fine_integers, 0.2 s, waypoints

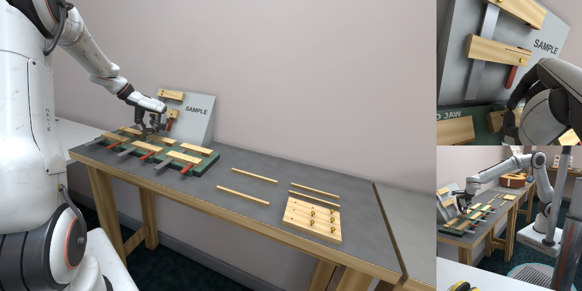R 490 425 51, 8 -3 -100, 95 -31 9, 0, tips 24 54 154, 26 80 156, 9 64 89, -14 61 79, -31 59 72. Base. Camera 95 -330 392, 65 63 -42, 72 -69 6
48987,42482,5116,24867,17966,770,0,2427,5420,15373,2593,7971,15602,911,6444,8889,-1410,6111,7930,-3119,5940,7199,0,0,0

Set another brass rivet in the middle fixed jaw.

48931,42468,4742,24883,17963,771,0,2540,6151,15066,2674,7320,15222,912,6374,8971,-1428,6149,7899,-3042,5888,7207,2,1,-1
